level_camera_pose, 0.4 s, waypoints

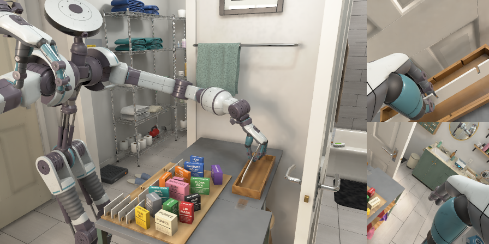R -353 101 665, 0 100 0, 95 0 -32, 119, tips 21 -14 152, 30 130 154, 6 130 155. L 341 572 1239, -11 99 5, -89 -12 45, 0, tips 21 -47 153, 33 -67 154, 9 -66 154. Base. Camera 1490, 0 29 96, 100 1 0
R412525416500600500595500468119t500500500i500500500m500500500 L585643560489599505411488545000t500500500i500500500m500500500 B500500500

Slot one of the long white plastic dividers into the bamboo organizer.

L585644560490599505411489545000t501491497i499504499m499504498
